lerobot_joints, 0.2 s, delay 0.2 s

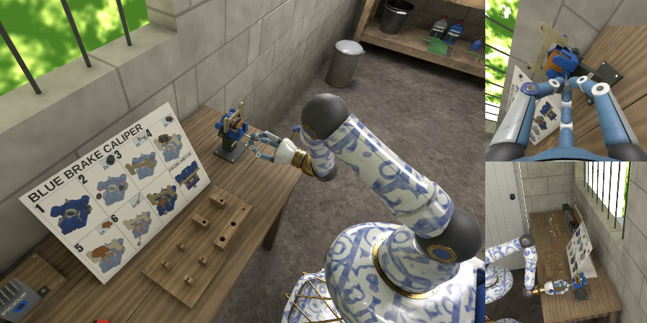R joints 3 63 -29 126 -18 -102 -157, 586 -169 109, 100 2 -1, -1 0 -100, 8, tips 0 -11 146, 10 7 147, -10 7 146. Torso joints 519. Base. Camera 299 450 786, 30 -58 -76, -85 -52 5
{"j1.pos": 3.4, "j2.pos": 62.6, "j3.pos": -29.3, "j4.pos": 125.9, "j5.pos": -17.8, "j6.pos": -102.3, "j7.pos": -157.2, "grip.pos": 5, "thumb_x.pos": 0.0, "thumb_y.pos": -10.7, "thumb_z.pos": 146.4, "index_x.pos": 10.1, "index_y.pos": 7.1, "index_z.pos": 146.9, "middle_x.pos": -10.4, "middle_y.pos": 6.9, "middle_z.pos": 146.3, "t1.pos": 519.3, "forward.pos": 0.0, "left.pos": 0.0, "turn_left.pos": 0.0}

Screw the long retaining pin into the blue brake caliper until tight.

{"j1.pos": 2.7, "j2.pos": 62.5, "j3.pos": -28.9, "j4.pos": 122.6, "j5.pos": -16.8, "j6.pos": -98.6, "j7.pos": -156.4, "grip.pos": 0, "thumb_x.pos": -2.0, "thumb_y.pos": -0.6, "thumb_z.pos": 141.1, "index_x.pos": -5.0, "index_y.pos": -3.3, "index_z.pos": 137.6, "middle_x.pos": 1.7, "middle_y.pos": 1.4, "middle_z.pos": 140.0, "t1.pos": 519.3, "forward.pos": 0.1, "left.pos": 0.1, "turn_left.pos": 0.0}
